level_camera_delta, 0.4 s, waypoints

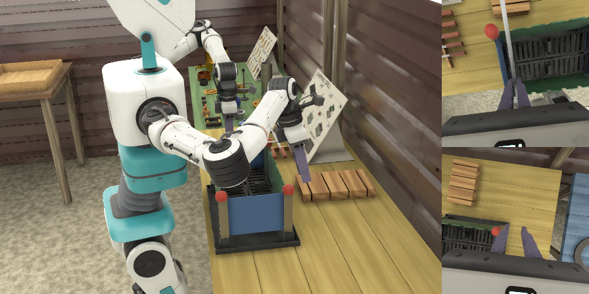R 189 646 1176, 23 97 7, 9 5 -99, 34. L -10 710 1531, -1 100 1, 9 1 -100, 9. Base. Camera 920, -2 43 90, 100 6 0

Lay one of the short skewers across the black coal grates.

R500500500 L500517496499500499491 B500500500
